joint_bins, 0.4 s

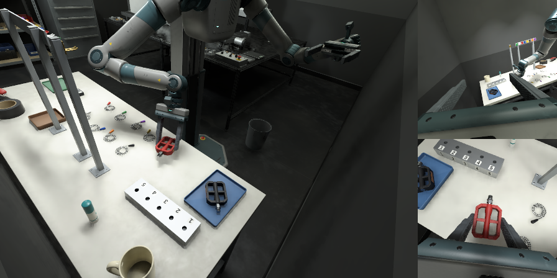R joints -39 42 9 135 12 -90 -88, 266 -518 56, 18 -39 -90, -94 -35 -4, 75. L joints 46 20 -26 87 -66 77 -64, 621 -6 434, -17 -98 -8, -98 17 -11, 128. Torso joints 857. Camera 765 -942 642, -43 64 -64, 77 63 10

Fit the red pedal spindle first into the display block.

161 92 154 126 103 122 182 128 128 128 128 128 128 128 128 255 127
